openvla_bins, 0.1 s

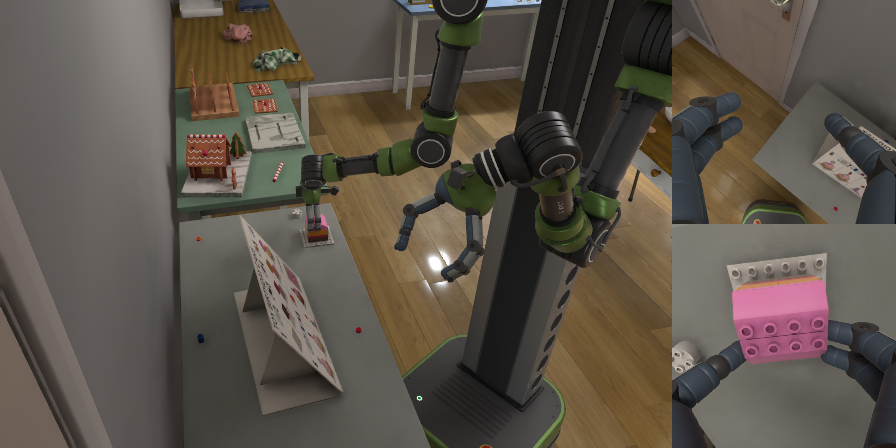R -77 -5 1771, -1 82 57, 18 56 -81, 57, tips 0 -36 137, 12 38 139, -12 38 139. L 136 48 843, -52 86 3, -73 -45 51, 71, tips 0 44 145, 12 -44 146, -12 -44 146. Base. Camera 1843, 0 -81 -59

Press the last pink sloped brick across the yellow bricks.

128 128 128 128 128 128 85 128 128 128 128 128 128 128 128 128 128 128 128 128 128 128 143 128 128 128 128 128 128 128 128 128 128 128 128
